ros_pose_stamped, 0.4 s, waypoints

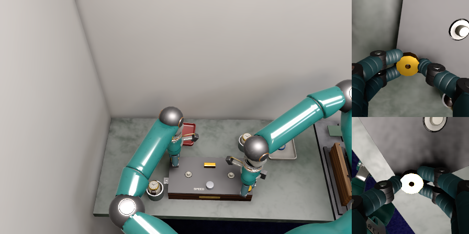R 375 -16 869, -1 0 -100, 60 -80 -1, 16, tips 0 -17 144, 12 16 146, -12 15 146. L 583 145 870, 0 0 -100, -93 37 0, 17, tips 0 16 145, 12 -17 146, -12 -18 146. Base. Camera -27 391 1963, 56 -24 -79, -45 -89 -4
right_pose: {position: {x: 0.3748, y: -0.0163, z: 0.8692}, orientation: {x: -0.949, y: -0.315, z: 0.003, w: 0.003}}
right_gripper: {position: 0.0159}
right_thumb: {thumb_x: 0.0000, thumb_y: -0.0173, thumb_z: 0.1444}
right_index: {index_x: 0.0115, index_y: 0.0160, index_z: 0.1457}
right_middle: {middle_x: -0.0115, middle_y: 0.0154, middle_z: 0.1459}
left_pose: {position: {x: 0.5830, y: 0.1452, z: 0.8703}, orientation: {x: -0.563, y: 0.827, z: 0.000, w: 0.001}}
left_gripper: {position: 0.0168}
left_thumb: {thumb_x: 0.0000, thumb_y: 0.0164, thumb_z: 0.1450}
left_index: {index_x: 0.0115, index_y: -0.0169, index_z: 0.1461}
left_middle: {middle_x: -0.0115, middle_y: -0.0180, middle_z: 0.1462}
base: {forward: 0.0000, left: 0.0000, turn_left: 0.000}

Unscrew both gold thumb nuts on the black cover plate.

right_pose: {position: {x: 0.3745, y: -0.0181, z: 0.8703}, orientation: {x: -0.698, y: -0.717, z: 0.001, w: 0.003}}
right_gripper: {position: 0.0012}
right_thumb: {thumb_x: 0.0000, thumb_y: 0.0121, thumb_z: 0.1285}
right_index: {index_x: 0.0115, index_y: -0.0055, index_z: 0.1361}
right_middle: {middle_x: -0.0115, middle_y: -0.0066, middle_z: 0.1354}
left_pose: {position: {x: 0.5839, y: 0.1435, z: 0.8716}, orientation: {x: -0.881, y: 0.473, z: 0.000, w: 0.000}}
left_gripper: {position: 0.0016}
left_thumb: {thumb_x: 0.0000, thumb_y: -0.0131, thumb_z: 0.1285}
left_index: {index_x: 0.0115, index_y: 0.0053, index_z: 0.1364}
left_middle: {middle_x: -0.0115, middle_y: 0.0070, middle_z: 0.1352}
